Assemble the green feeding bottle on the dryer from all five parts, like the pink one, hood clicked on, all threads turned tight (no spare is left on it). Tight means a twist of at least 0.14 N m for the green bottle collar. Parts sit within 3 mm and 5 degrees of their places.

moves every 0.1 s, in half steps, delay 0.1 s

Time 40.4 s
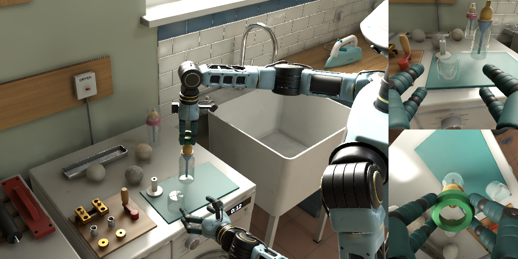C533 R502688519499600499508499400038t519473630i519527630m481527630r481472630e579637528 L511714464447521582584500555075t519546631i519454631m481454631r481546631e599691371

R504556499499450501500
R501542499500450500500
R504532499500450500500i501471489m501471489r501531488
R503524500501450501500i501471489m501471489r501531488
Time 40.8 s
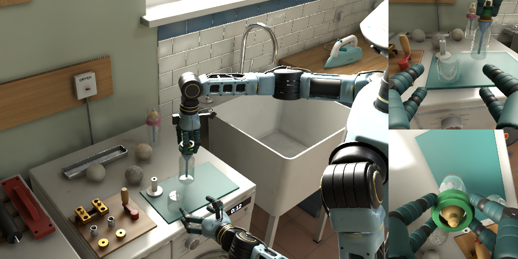C533 R502697519499600498534499406038t519473630i519527630m481527630r481472630e579641527 L511714464447521582584500555075t519546631i519454631m481454631r481546631e599691371

R503518500501452501500i501471489m501471488r501532487
R504514502501464501500t499517495i501471489m501471488r501532487
R503512500i501471489m501471489r501531488
Ri501471489m501471489r501531488
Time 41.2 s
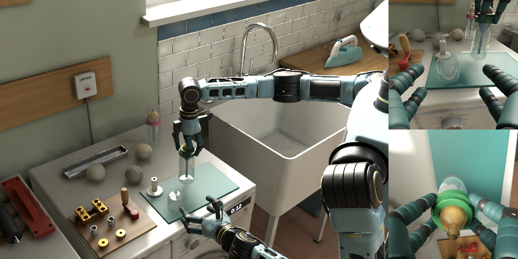C533 R502700519499600498556499417038t519473630i519527630m481527630r481472630e579642527 L511714464447521582584500555075t519546631i519454631m481454631r481546631e599691371

Rt499518495i501471489m501471488r501532487
Ri501471489m501471488r501532487
Ri501471489m501471488r501532487
Ri501471489m501471488r501532487
Ri501471489m501471488r501532487
Ri501471489m501471488r501532487 Le505502509
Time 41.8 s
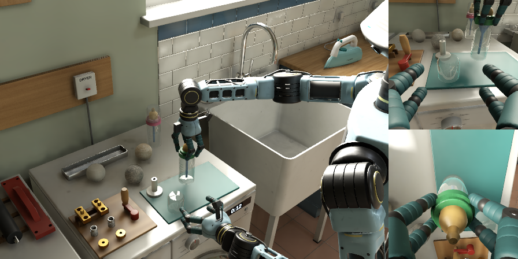C533 R502701519499600499558500418038t519473630i519527630m481527630r481472630e579642527 L511714464447520582584500555075t519546631i519454631m481454631r481546631e599691371

Ri502471489m502471488r501532487 Le514504522
Ri502471489m502471488r502532487 Le525504534
Rt499517495i502471489m502471488r502532487 L509500510501498501500t500497500i500504500m500504500r500496500
Ri502471489m502471488r502532487 L521504529503494503500t500490500i500514500m500514500r500486500e521502529
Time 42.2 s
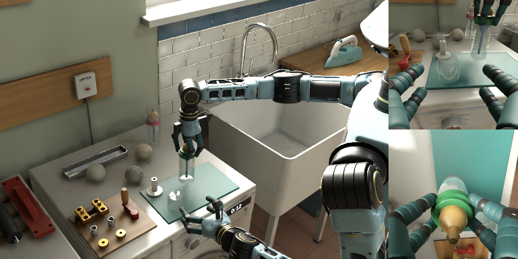C533 R502701519499600499558499418038t519473630i519527630m481527630r481472630e579642526 L511714464447520582584500555075t519545631i519455631m481455631r481545631e602692375

Ri502471489m502471488r502532487 L538508557504490504500t500496500i500506500m500506500r500494500e524502535
Ri502471489m502471488r502532487 L555512582505484506500t500501500i500499500m500499500r500501500e527504548
Rt499518495i502470489m502471488r502532487 L558514604508480506500t500504500e520508560
Ri502470489m502471488r502532487 L549514620510478508500e497514568
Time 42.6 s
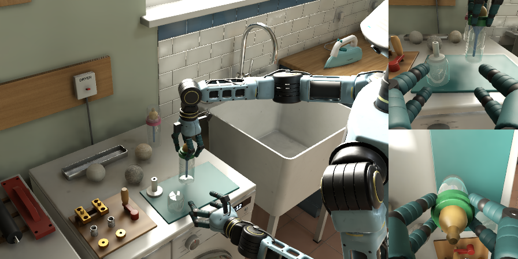C533 R502701519499600499558500418038t519473630i519527630m481527630r481472630e579642526 L518716475440516578579500561067t519542631i519459631m481459631r481541631e606692381

Ri502470489m502471488r502532487 L527512629511478509500e466520579
Ri502471489m502471488r502532487 L500512632509478510500e439522590
Ri502471489m502471488r502532487 L478510625508480509500e426520600
Ri502471489m502471488r502532487 L464508613507482507500
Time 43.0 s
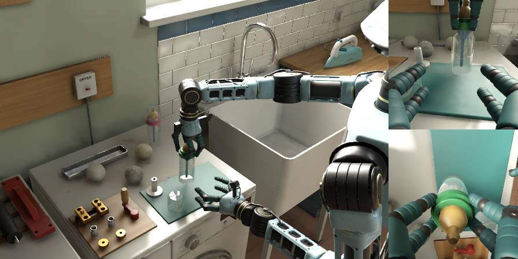C533 R502701519499600499558500418038t519473630i519527630m481527630r481472630e579642527 L519718496429508570571501571070t519543631i519457631m481457631r481543631e598696395

Ri502471489m502471488r502532487 L458506594504488504500
Rt499517495i502471489m502471488r502532487 L455504576e427496574
Ri502471489m502471488r502532487 L451502563e425494557
Ri502471489m502471488r502532487 L448502553e421490550
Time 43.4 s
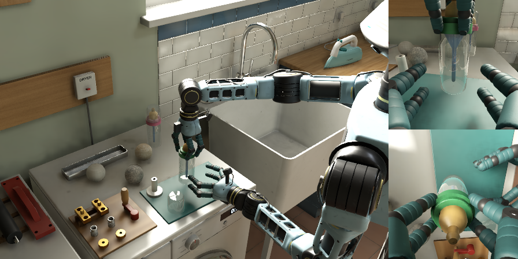C533 R502701519499600499558499418038t519473630i519527630m481527630r481472630e579642527 L512719511426505567567501575070t519543631i519457631m481457631r481543631e586696408

Ri502471489m502471488r502532487 L447504545e423486546
Ri502470489m502470488r502532487 L451504541e427482542
Ri502470489m502470488r502532486 L462502532500500500500e440484532
Ri502470489m502470488r502532487 L476500519e462490521
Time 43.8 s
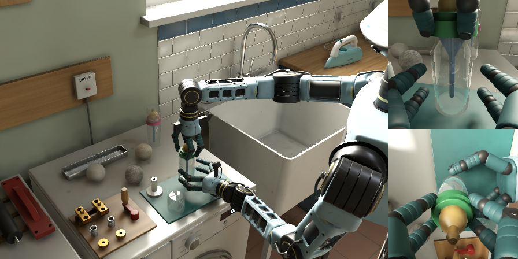C533 R502701519499600499558499418038t519473630i519527630m481527630r481472630e579642527 L504720518425505566567501575070t519543631i519457631m481457631r481543631e574694414

Ri502471489m502470488r502532487 Le482494510
Ri502470489m502470488r502532487
Ri502470489m502470488r502532487
Ri502471489m502470488r502532487
Ri502471489m502470488r502532487 Lt500494500i500506500m500506500r500494500
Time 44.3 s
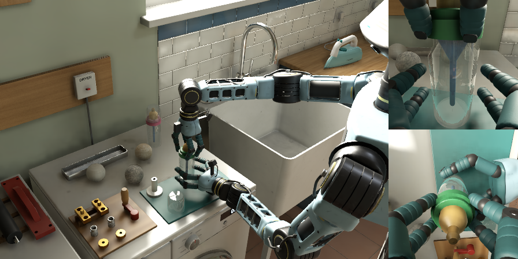C533 R502701519499600499558499418038t519473630i519527630m481527630r481472630e579642527 L503720519425505567567501575070t519543631i519457631m481457631r481543631e572693415

Ri502471489m502470488r502532487 Lt500496500i500505500m500505500r500495500
Ri502471489m502470488r502532487 L500500497t500484499i500523497m500523497r500477497
Ri502471489m502470488r502532487 Lt500495500i500505500m500505500r500495500
Ri502471489m502470488r502532487 Lt500495500i500505500m500505500r500495500
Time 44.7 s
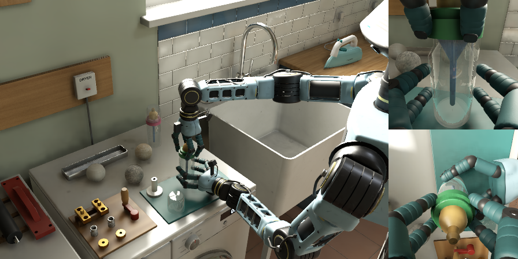C533 R502701519499600499558499418038t519473630i519527630m481527630r481472630e579642527 L502720519425505567567501575051t519534631i519467631m481467631r481534631e572693415

Ri502471489m502470488r502532487 Lt500492499i500513498m500513498r500486498
Ri502471489m502470488r502532487 Lt500483496i500526493m500527493r500473493
Ri502471489m502470488r502532487 Lt500476493i500537486m500537486r500462486
Ri502470489m502470488r502532487 Lt500479494i500533488m500534488r500465488
Rt499517496i502470489m502470488r502532487 Lt500482496i500529491m500530491r500470491
R503500500500508500500i502471489m502470488r502532487 Lt500485497i500526493m500526493r500474493
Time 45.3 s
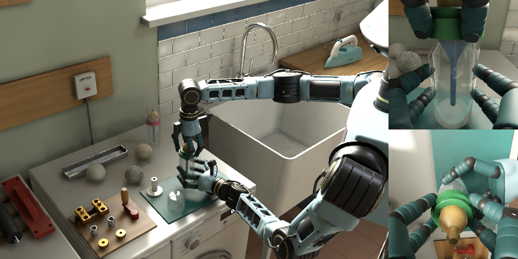C533 R502701519499600499558499418038t519473630i519527630m481527630r481472630e579642527 L502720519425505567567501575048t519532630i519468631m481468631r481532631e572693415

R503500500500546500500i502471489m502470488r502532487 Lt500486497i500523494m500524494r500476494
R504502499500588500500i502471489m502471488r502532487 Lt500487498i500522495m500522495r500478495
R504502499500622500500i502471490m502471489r502532487 Lt500488498i500521495m500521495r500479495
R504502499499638501500i502472490m502471489r502531488e501502504 Li500520495
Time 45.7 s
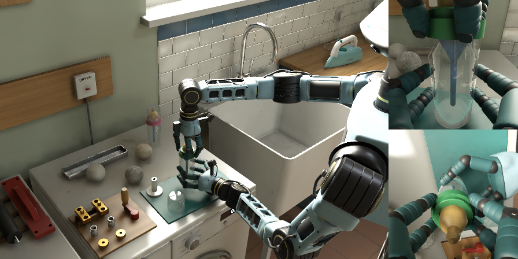C533 R502701519499600499533499405038t519473630i519527630m481527630r481472630e580643527 L502720519426505567567501575048t519533631i519468631m481468631r481533631e572693415

R503502500499644501500t499516496i502472490m502472489r502531488
R503502500499644501500i502472490m502472489r502531488
R501502499499644499500i503472490m502472489r502530488
R501502499499644499500i503472490m502472489r502530488
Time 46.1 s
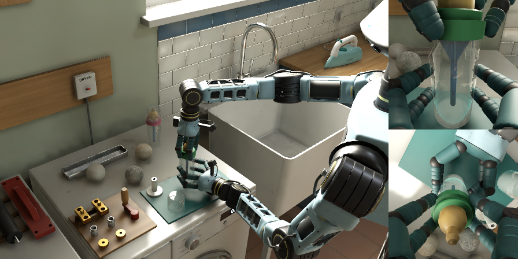C533 R502701519498600500455499411038t519473630i519527631m481527630r481472630e580643527 L502720519426505567567501575048t519533631i519468631m481468631r481533631e572693415

R501502499500646500500i503472490m503472489r502530488
R503502500500646500500i503473490m503472489r502530488
R503502500500646500500i503473490m503472489r503530488e496502493
R503502500500646500500i503473490m503472489r503530488
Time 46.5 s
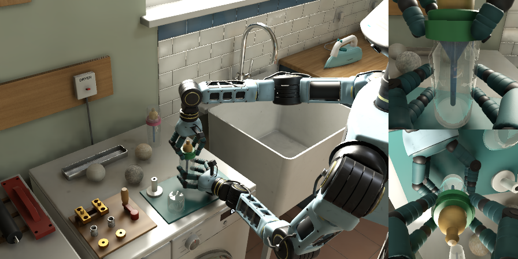C533 R502701519499600501404499471038t519473630i519527630m481527630r481472630e580644526 L502720519426505567567501575048t519533631i519468631m481468631r481533631e572693415

R503502500500644500500i503472490m503472489r503530488
R503502500500644500500i503472490m503472489r503530488
R503502500500644500500i503472490m503472489r503530488
R503502500501646499500i503472490m503472489r503530488
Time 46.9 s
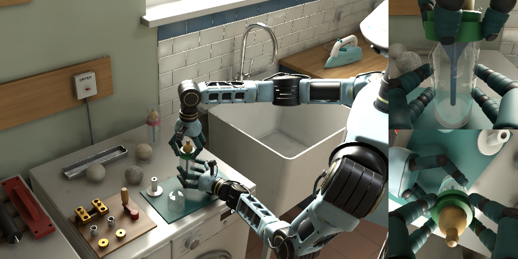C533 R502701519500600501413499549038t519473630i519527631m481527630r481472630e579645524 L502720519426505567567501575048t519533631i519468631m481468631r481533631e572693415

R503502500501646499500i503472490m503472489r503530488
R503502500501646499500i503472490m503472489r503530487e494494487
R504502499501644499500i503472490m503472489r503531487
R503502500501644499500i503472490m503472489r503531487
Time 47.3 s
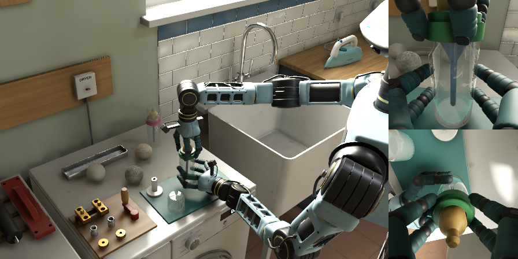C533 R502702519502600501476500597038t519473630i519527630m481527630r481472630e578645522 L502720519426505567567500575048t519533631i519468631m481468631r481533631e572693415

R503502500501644499500i503472490m503472489r503531488
R504502499501646499500i503472490m503472489r503531487
R504502499501646499500i503472490m503472489r503531487
R504502499500638500500i503472490m503472489r503531487
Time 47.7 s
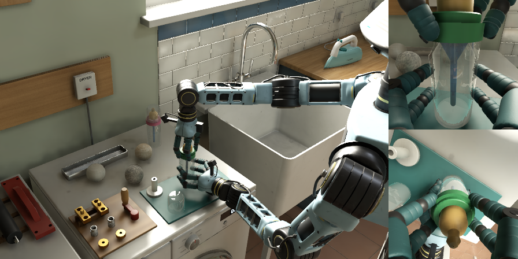C533 R502702519502600499554499584038t519473630i519527631m481527630r481472630e578645521 L502720519426505567567500575048t519533631i519468631m481468631r481533631e572693415

R504502499500600500500i503472490m503472489r503530488
Ri503472490m503472489r503530488
R504502499501522499500i503473490m503472489r503530487
Ri503473490m503472489r503530487
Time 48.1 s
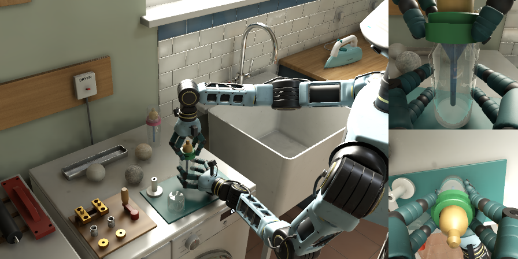C533 R502702519501600499589500546038t519473630i519527631m481527630r481472630e579647522 L502720519426505567567500575048t519533631i519468631m481468631r481533631e572693415

Ri503473490m503472489r503530487
Ri503472490m503472489r503531488
R503498500500500500500i503472490m503472489r503531488
Ri503472490m503472489r503531488
Ri503472490m503472489r503531488
Ri503472490m503472489r503531488
Ri503472490m503472489r503531488
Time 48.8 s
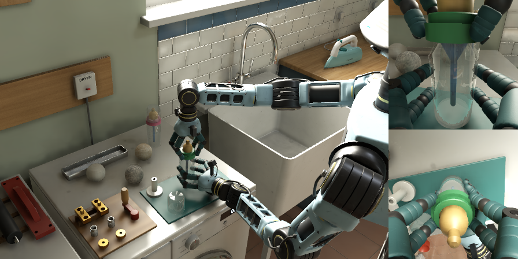C533 R502702519501600499590499544040t519472630i519528631m481528631r481471630e578647522 L502720519426505567567501575048t519533631i519468631m481468631r481533631e572693415

Ri503472490m503472489r503531488
Ri503472490m503471489r503531488
Ri503472490m503471489r503531488
Rt499511497i502480494m502479493r502522492
Rt500503500i501494499m501494499r501507499
R503500497t500499500i500501500m500501500r500499500
Rt500497500i500503500m500503500r500497500
Rt500495500i500506500m500506500r500495500
Rt500494500i500507500m500507500r500494500
Ri500505500
Rm500503500r500498500
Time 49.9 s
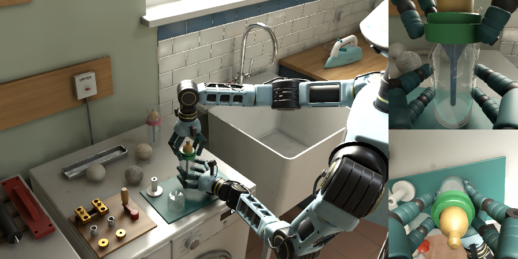C533 R502702519502600499590499544052t519466630i519534631m481534631r481465630e578647521 L502720519426505567567500575048t519533631i519468631m481468631r481533631e572693415

Rt499499501r500500501
Rr500500501
R503498500500490500500
R503498500500452500500
R504498499500410500500
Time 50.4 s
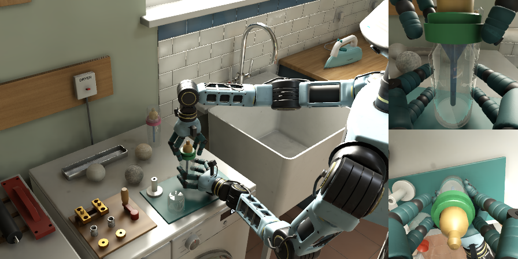C533 R502702520502600499586499550054t518465631i519535631m481535631r481465631e578646521 L502720519425505567567500575048t519533631i519468631m481468631r481533631e572693415

R503500497500380500500
R503500497500366500500
R503500497500362500500
R504498499500362500500
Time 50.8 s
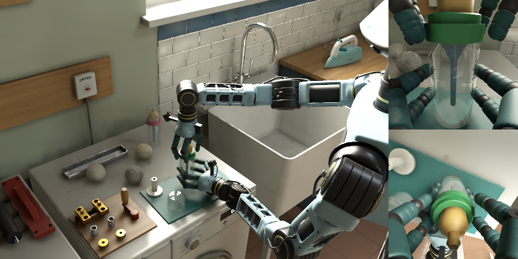C533 R502702519502600500533499594054t518465631i519535631m481535631r481465631e578646521 L502720519426505567567500575048t519533631i519468631m481468631r481533631e572693415

R504498499501362501500
R504498499499362501500e502492511
R504498499499360501500
R504498499500360500500
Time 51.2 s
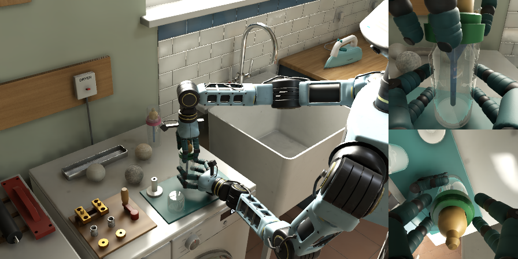C533 R502702519501600502457499590054t518465631i519535631m481535631r481465631e579645523 L502720519426505567567500575048t519533631i519468631m481468631r481533631e572693415

R503498500500362500500
R501498499500362500500
R503498497500362500500
R503498497500362500500
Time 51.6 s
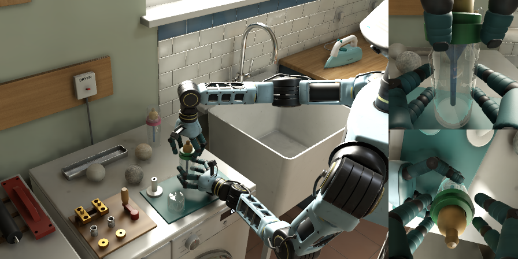C533 R502702519500600502406499533054t518465631i519535631m481535631r481465631e579645524 L502720519426505567567500575048t519533631i519468631m481468631r481533631e572693415

R504500499500362500500
R504500499500362500500
R504500499500360500500e501492507
R503498497500360500500
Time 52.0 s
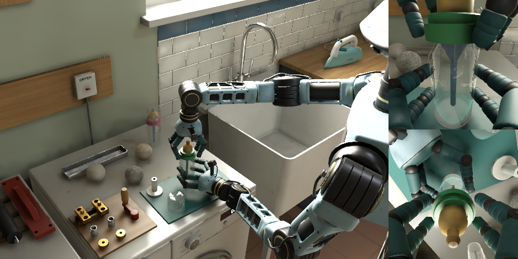C533 R502702519498600501410499457054t518465631i519535631m481535631r481465631e580645526 L502720519426505567567500575048t519533631i519468631m481468631r481533631e572693415

R501498499500360500500
R503498500500362500500
R503498500500362500500
R503498500500362500500
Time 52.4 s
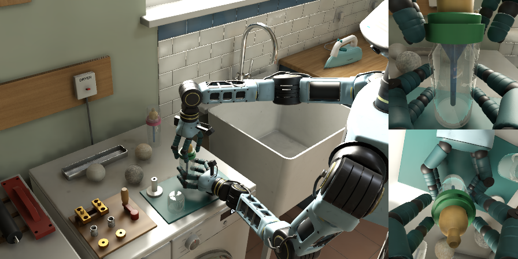C533 R502702519498600500466499406054t518465631i519535631m481535631r481465631e580644527 L502720519426505567567500575048t519533631i519468631m481468631r481533631e572693415

R501498499501362501500
R503498497501362501500
R503500497500362500500e495488491
R503500497500370500500
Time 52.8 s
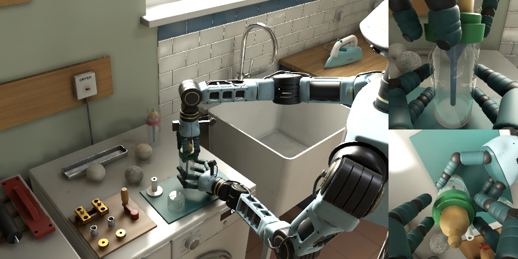C533 R502702519499600499542499409054t518465631i519535631m481535631r481465631e580643527 L502720519425505567567500575048t519533631i519468631m481468631r481533631e572693415

R501498499500408500500
hold
hold
hold
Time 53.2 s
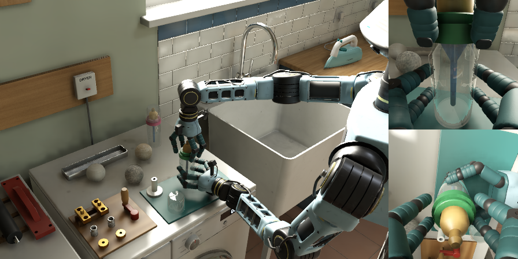C533 R502702519500600498574499433054t518465631i519535631m481535631r481465631e579642526 L502720519426505567567500575048t519533631i519468631m481468631r481533631e572693415

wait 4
R504500499
hold
hold
hold
Rt500505500i500495501m500495501r500505500
hold
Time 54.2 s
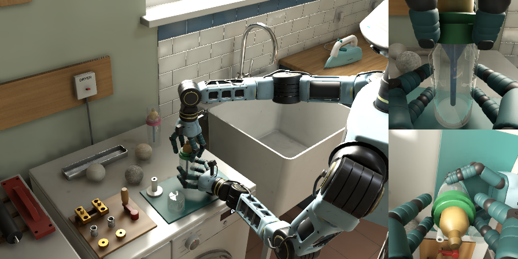C533 R502702519500600498574499433054t518465631i519535631m481535631r481465631e579642526 L502720519426505567567500575048t519533631i519468631m481468631r481533631e572693415

Rt500505500i500495500m500495500r500505500
Rt500505500i500495500m500495500r500505500
Rt500501500i500498500m500499500r500501500
Rt500510497i500484496m500483496r500516496
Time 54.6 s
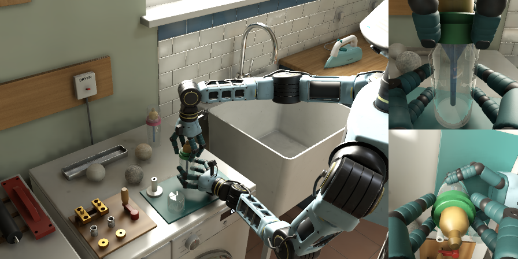C533 R502702519500600498574499433043t518471631i519530631m481531631r481470631e579642526 L502720519426505567567500575048t519533631i519468631m481468631r481533631e572693415

Rt500521493i500468488m500467488r500533488
Rt500528489i500459480m500457480r500542480
Rt500525491i500463483m500462483r500537483
Rt500521493i500466486m500465486r500534486
R504496499500508500500t500519494i500469488m500468488r500530488
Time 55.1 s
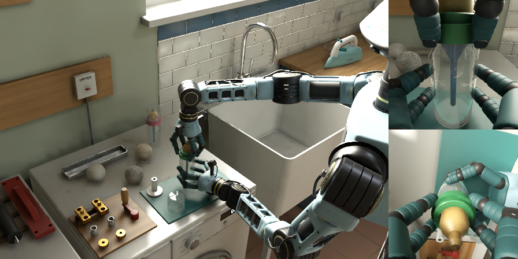C533 R502702519500600498574499433037t519473630i519527631m481528631r481473631e579642526 L502720519426505567567500575048t519533631i519468631m481468631r481533631e572693415

R504496499500544500500t500517495i500472489m500470489r500528489
R503496497500586500500t500516495i500473490m500472490r500527490
R503498497500616500500i500474491m500473491r500526491
R503498497500628500500t499515496r500525491
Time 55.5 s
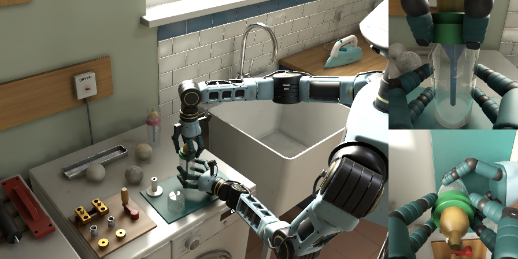C533 R502702519499600498545499411038t519473630i519527631m481528631r481473631e580643527 L502720519426505567567500575048t519533631i519468631m481468631r481533631e572693415

R504498499500632500500i500475491m500474491
R504496499500634500500e499500501
R504498499500634500500
R501496499500634500500
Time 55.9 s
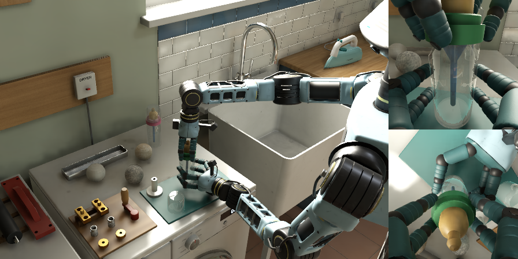C533 R503702519498600499473499404038t519473630i519527631m481528631r481473631e580644528 L502720519426505567567500574048t519533631i519468631m481468631r481533631e572693415

R501498499500634500500
R501498499500634500500
R503498497500634500500
R504498499500632500500
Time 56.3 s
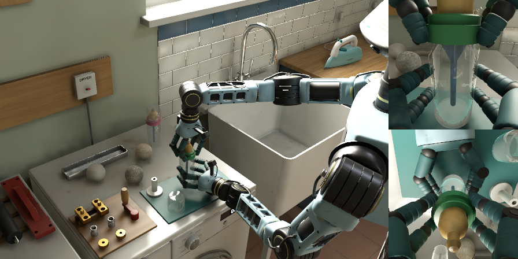C533 R502702519498600501414499449038t519473630i519527631m481528631r481473631e580645527 L502720519426505567567500575048t519533631i519468631m481468631r481533631e572693415

R504498499500632500500
R503498500500632500500e493496490
R503496500500634500500
R503496500500634500500
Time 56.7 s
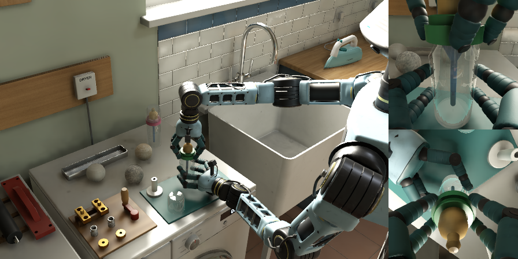C533 R503703519499600502402499521038t519473630i519527631m481528631r481473631e580646525 L502720519426505567567501575048t519533631i519468631m481468631r481533631e572693415

R503498500500634500500
R504498499500634500500
R504498499500634500500
R503498497500634500500 Lr500478494
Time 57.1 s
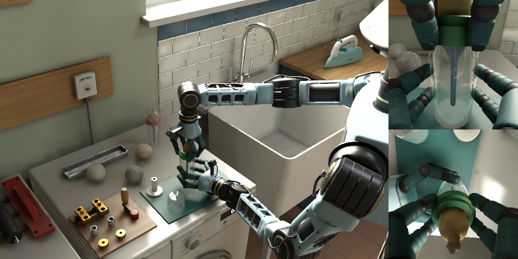C533 R503703519501600502443499582038t519473630i519527631m481528631r481473631e579646524 L503720519426505567567501574048t519533631i519468631m481468631r481533631e572693415

R501498499500632500500
R503498500500628497500
R504496499501606499500e495492491
R504496499501584499500
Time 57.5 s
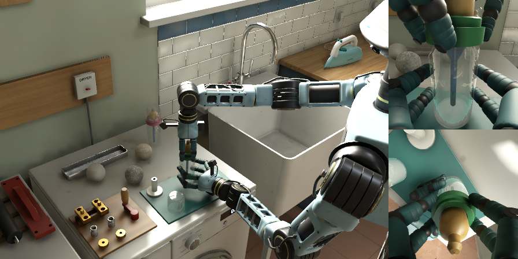C533 R502703519502600500511499599038t519473630i519527631m481528631r481473631e578646521 L502720519426505567567501574048t519533631i519468631m481468631r481533631e572693415

R504496499500566500500
R504496499500560500500
R504496499500558500500
R504496499500558500500i501475491m501473490r501525491
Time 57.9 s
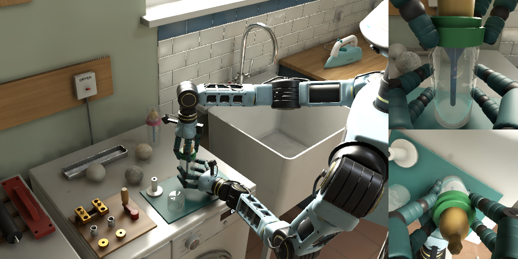C533 R502703519502600500545499589038t519473630i519527631m481528631r481473631e578646522 L503720519426505567567501574048t519533631i519468631m481468631r481532631e572693415

R504496499500556500500
R504498499500556500500
R504496499500558500500
R503496500500554500500i501474491m501472490r501526491
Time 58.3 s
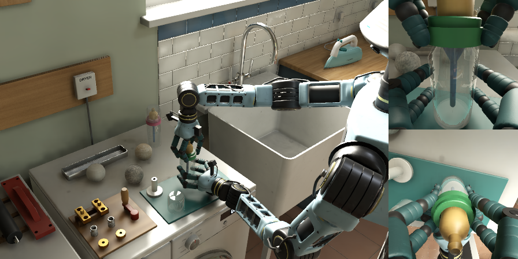C533 R503703519502600499570499571038t518473630i519527631m481529631r481473631e579647522 L502720519426505568568501574048t519532630i519468631m481467631r481532630e572693415

R504498499500490500500 L501498499500500500500
hold
Lt500491499r500481496
hold
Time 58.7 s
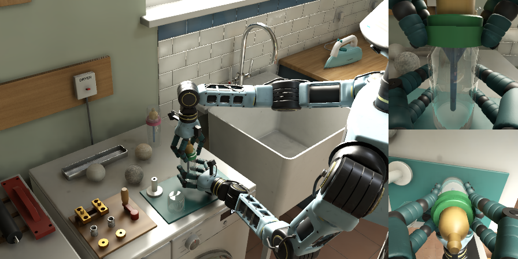C533 R503703519503600498568499573038t519473630i519527631m481528631r481472631e579647522 L502720519426505568568501574045t519531630i519470631m481470631r481531630e572693415

hold
L501498499t500491499i500515497m500515496r500482496
hold
Ri501474490m501473490r501527490
Ri501474490m501473490r501527490
Rt500512497i501480494m501479494r501521494 Lt500493499i500511498m500512498r500486497
Rt500504500i500493499m500493499r500507499 Lt500498500i500504500m500504500r500495500
Rt500499500i500501500m500501500r500499500 Lt500501500i500499500m500499500r500501500
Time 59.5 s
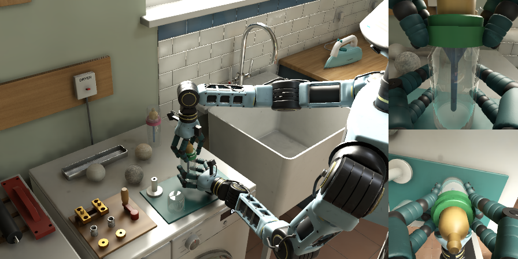C533 R503703519502600499567499574040t519472631i519528631m481529631r481471631e579647521 L502720519426505567567501574047t519533631i519469631m481469631r481533631e571693415

Rt500497500i500503500m500503500r500497500 Lt500503500i500497500m500497500r500503500
R501500499t500495500i500505500m500505500r500495500 Lt500505500i500495500m500495500r500505500
Rt500486500i500514500m500514500r500487500 Lt500515500i500484500m500484500r500515500
Rr500487500 Lt500512500i500486500m500486500r500512500
Rt500492500i500510500m500509500r500491500 Lt500508500m500490500
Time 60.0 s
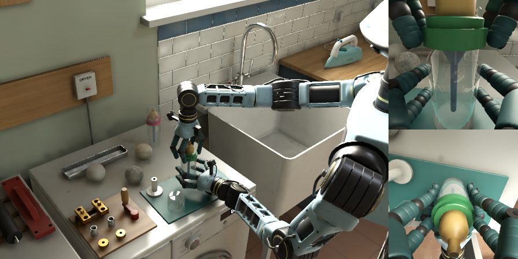C533 R503703519502600499567499574062t519460631i519538631m481539631r481461631e578647521 L502720519426505568568501574071t519545631i519458631m481458631r481543631e571693415

Ri500504500m500503500r500497500 Li500496500r500503500
hold
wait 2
R504498499500494500500 L504498496
R504496499500466500500 L521498481
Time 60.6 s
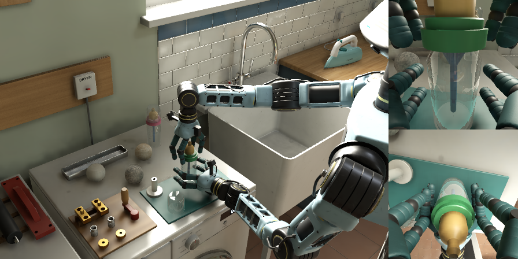C533 R503703519502600499567499575068t519458631i519542631m481542631r481458631e578647521 L502720519426505568568501574077t519546631i519454631m481454631r481546631e572693415

R504492499501436501500 L542496462
R503476497501426501500 L559496446
R503458497501434501500 L570494434
R503444497500444500500 L570492423500504500500
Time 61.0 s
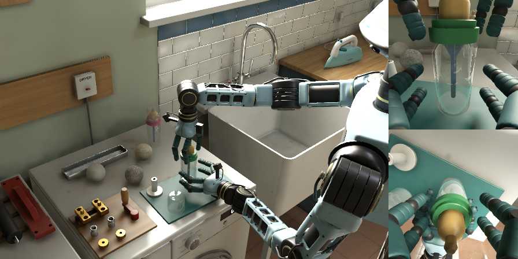C533 R503700519502600500537499593068t519458631i519542631m481542631r481458631e579646522 L510719512426505568568501574077t519546631i519454631m481454631r481546631e580696407

R503438497500450500500 L566492408497508497500
R503438494500452500500 L556490392495514494500e582500394
R501438486498454504500 L547488376493518493500e610484404
R499442469498462515500 L524482365492522494500
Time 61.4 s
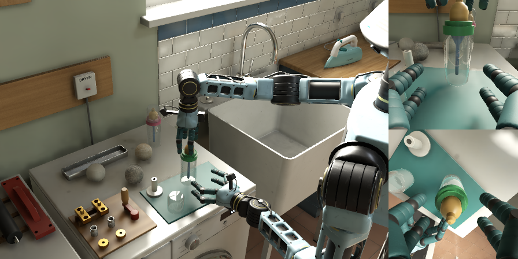C533 R502690518501600500510499600068t519458631i519542631m481542631r481458631e578642524 L520719496431510572572500569077t519546631i519454631m481454631r481546631e594697391

R497446452496472531500 L502482358492524494500e597468434
R495454437492478539500 L473482363489524494500e534478421
R492462432491482543500 L451484374490522492500e464488395
R491480430491482543500e532538536 L444484397490518492500e429490392
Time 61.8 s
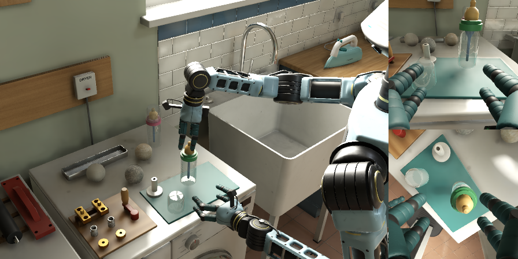C533 R501682510483598497494502600068t519458631i519542631m481542631r481458631e582646530 L518716474442517580581500559076t519546631i519454631m481454631r481546631e604692378

R491498433491482543500 L450486421495514494500e428486409
R495520440491482546500 L468490453e451488442
R497540449491482546500 L487494477e476492473
R499558455489480545500 L497496494499500501500e490498492
